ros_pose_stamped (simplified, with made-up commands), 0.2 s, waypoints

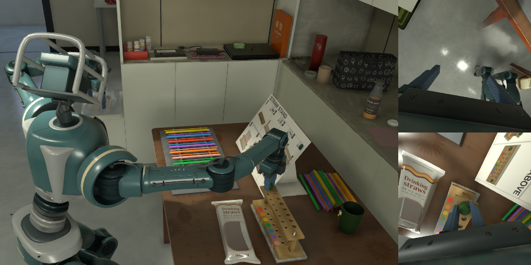R 604 -392 880, 1 -1 -100, 99 11 1, 25. L 353 440 972, 0 0 -100, 0 -100 0, 110. Base. Camera -355 -1002 1766, 59 62 -52, 74 -67 4
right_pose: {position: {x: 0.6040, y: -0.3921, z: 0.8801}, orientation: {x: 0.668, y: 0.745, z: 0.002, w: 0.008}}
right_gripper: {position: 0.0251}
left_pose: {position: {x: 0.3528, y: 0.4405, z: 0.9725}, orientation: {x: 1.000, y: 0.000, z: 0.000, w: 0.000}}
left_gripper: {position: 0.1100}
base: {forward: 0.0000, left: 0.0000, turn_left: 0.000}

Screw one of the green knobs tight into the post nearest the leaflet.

right_pose: {position: {x: 0.6049, y: -0.3921, z: 0.8802}, orientation: {x: 0.721, y: 0.693, z: 0.007, w: 0.009}}
right_gripper: {position: 0.0192}
left_pose: {position: {x: 0.3530, y: 0.4405, z: 0.9724}, orientation: {x: 1.000, y: 0.000, z: 0.000, w: 0.000}}
base: {forward: 0.0003, left: 0.0000, turn_left: 0.000}
